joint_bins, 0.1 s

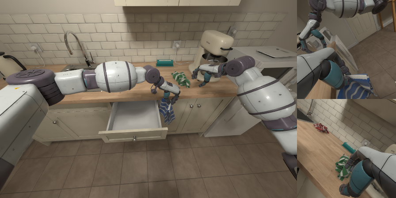R joints 47 52 -8 108 56 -67 6, 752 -406 1042, 24 7 -97, 93 25 25, 56, tips 21 20 153, 30 97 155, 6 96 155. L joints 105 22 -94 97 95 -42 -19, 638 -198 966, 1 -12 -99, -3 99 -12, 0, tips 21 -46 153, 30 -65 155, 6 -63 154. Torso joints 482. Base. Head -5 45. Camera 195 -7 1448, 70 -6 -71, -9 -100 0

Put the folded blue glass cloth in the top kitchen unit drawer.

128 128 128 128 128 128 128 121 128 128 128 128 128 128 128 128 128 124 132 130 129 130 130 122 0 128 128 128 128 128 128 128 128 128 128 128 128 128 128 128
